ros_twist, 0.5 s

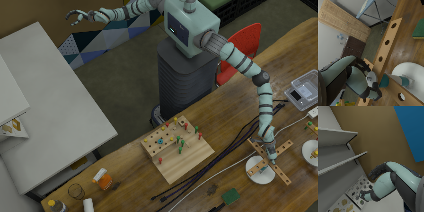R 524 -427 580, 97 -4 -22, -1 -99 15, 42, tips 13 12 104, 18 67 105, 3 67 105. L 49 810 225, -23 6 -97, -32 -95 2, 21, tips 14 -16 91, 14 -60 91, 5 -38 54. Base. Camera 849 931 1809, -28 -41 -87, -80 60 -3

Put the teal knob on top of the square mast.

right_twist: {linear: {x: 0.000, y: 0.001, z: 0.000}, angular: {x: 0.00, y: 0.00, z: 0.00}}
right_gripper: {position: 0.042}
right_thumb: {thumb_x: 0.000, thumb_y: 0.000, thumb_z: 0.000}
right_index: {index_x: 0.000, index_y: 0.000, index_z: 0.000}
right_middle: {middle_x: 0.000, middle_y: 0.000, middle_z: 0.000}
left_twist: {linear: {x: 0.000, y: 0.001, z: -0.001}, angular: {x: 0.00, y: 0.00, z: 0.00}}
left_gripper: {position: 0.032}
left_thumb: {thumb_x: -0.002, thumb_y: 0.010, thumb_z: 0.000}
left_index: {index_x: -0.002, index_y: -0.018, index_z: 0.000}
left_middle: {middle_x: 0.000, middle_y: 0.001, middle_z: 0.012}
cmd_vel: {linear: {x: 0.000, y: 0.000}, angular: {z: 0.000}}
